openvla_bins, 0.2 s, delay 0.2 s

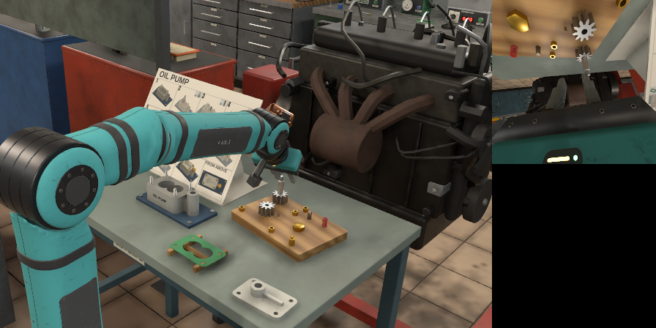R 99 30 1401, 26 45 86, -90 -21 38, 31. Camera 1583, 4 -91 -42

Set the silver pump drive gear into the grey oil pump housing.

127 130 130 130 127 127 71
